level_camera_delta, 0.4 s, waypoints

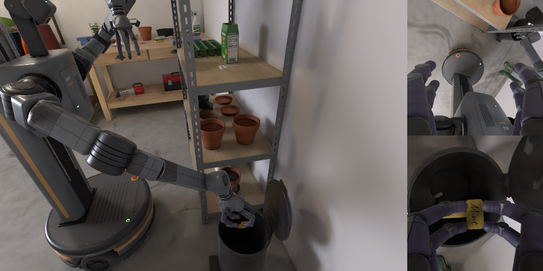R 126 865 577, 40 91 -13, 86 -42 -28, 23, tips 22 -21 155, 22 20 154, -22 24 155, -22 -24 155. L -390 210 1104, 9 97 -24, 54 -25 -80, 151, tips 22 88 176, 22 -88 176, -22 -88 176, -22 88 176. Camera 1249, -3 55 84, 100 6 0

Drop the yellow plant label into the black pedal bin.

R507542498500500499499t500500500i500500500m500497499r500504499 L500500500
